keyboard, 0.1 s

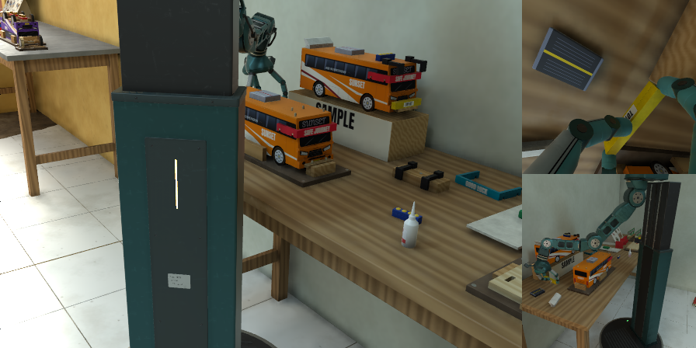R 19 416 1738, 19 97 -14, 46 -22 -86, 84, tips 0 19 140, 57 33 152, -57 33 153. Base. Camera 481, 1 36 93, 100 -3 0

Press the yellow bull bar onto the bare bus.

> d1 r10 s4 q4 l2 x14
